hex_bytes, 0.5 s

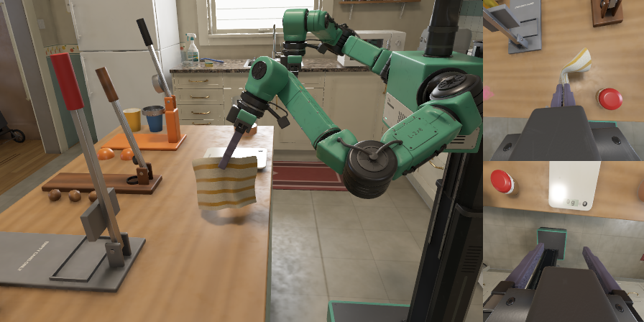R 153 265 1054, 0 100 0, 10 0 99, 80. L -51 336 747, -47 88 -11, 6 15 99, 3. Camera 485, -1 41 91, 100 2 0

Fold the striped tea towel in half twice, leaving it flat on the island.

7FF7FF8008008008000006BC5F5A9F6747F860EEF1
